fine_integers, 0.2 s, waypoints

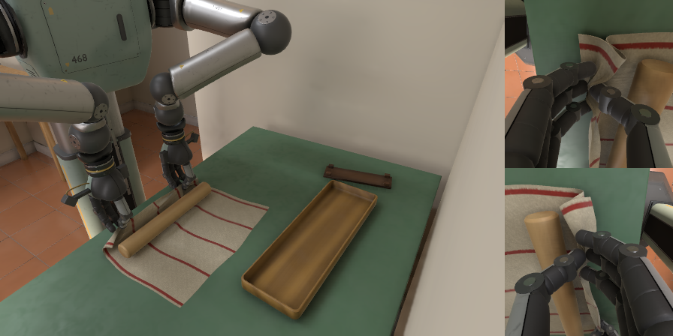R 302 -137 61, 1 0 -100, -99 -16 -1, 0, tips 0 -13 145, 23 -4 145, 0 4 148, -23 -4 145. L 251 84 27, 1 0 -100, 99 17 1, 0, tips 0 9 145, 23 -2 146, 0 -8 147, -23 2 146. Camera 966 -351 601, -59 60 -54, 73 69 -3
30172,-13662,6074,-23866,20268,-91,0,0,-1257,14499,2303,-397,14483,0,421,14818,-2303,-423,14455,25092,8450,2655,20198,24017,84,0,0,927,14452,2303,-191,14553,0,-810,14734,-2303,198,14554

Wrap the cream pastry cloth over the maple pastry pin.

30126,-13663,6090,-23861,20266,-98,0,0,-473,14114,2303,-368,14525,0,-444,14447,-2303,-431,14453,26070,8623,4561,20194,24027,85,47,0,203,14131,2303,-53,14495,0,-166,14507,-2303,391,14467
